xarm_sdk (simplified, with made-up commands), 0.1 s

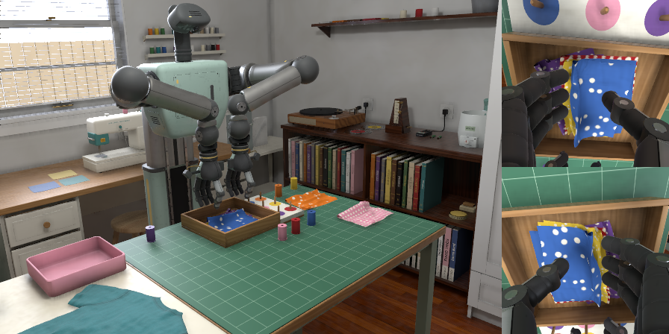R 357 -120 106, 0 0 -100, -100 -5 0, 36, tips 0 -27 145, 23 26 147, 0 26 147, -23 26 147. L 349 17 104, 1 -1 -100, 100 5 1, 36, tips 0 28 145, 23 -26 146, 0 -26 147, -23 -26 147. Base. Camera 1558 -924 624, -75 61 -27, 64 77 -4
right.set_servo_cartesian([356.9, -119.7, 105.6, -180.0, 0.0, -87.4])
right.set_gripper_position(239)
right.move_thumb(0.0, -27.5, 145.1)
right.move_index(23.0, 25.9, 146.8)
right.move_middle(0.0, 25.7, 146.8)
right.move_ring(-23.0, 25.6, 146.8)
left.set_servo_cartesian([349.4, 16.8, 104.3, 179.7, 0.5, 92.9])
left.set_gripper_position(242)
left.move_thumb(0.0, 27.7, 145.1)
left.move_index(23.0, -26.1, 146.4)
left.move_middle(0.0, -25.9, 146.8)
left.move_ring(-23.0, -26.2, 146.6)
base.move(0.0, 0.0, 0.0)

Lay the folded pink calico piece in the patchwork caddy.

right.set_servo_cartesian([356.6, -120.5, 105.5, -180.0, 0.0, -87.4])
right.set_gripper_position(244)
right.move_thumb(0.0, -27.9, 145.2)
right.move_index(23.0, 26.2, 146.9)
right.move_middle(0.0, 25.8, 146.8)
right.move_ring(-23.0, 25.6, 146.3)
left.set_servo_cartesian([349.0, 15.8, 104.4, 179.7, 0.6, 92.9])
left.move_thumb(0.0, 27.9, 145.3)
left.move_index(23.0, -26.2, 146.3)
left.move_middle(0.0, -25.5, 146.3)
left.move_ring(-23.0, -25.7, 147.2)
base.move(6.0, 2.0, 2.4)
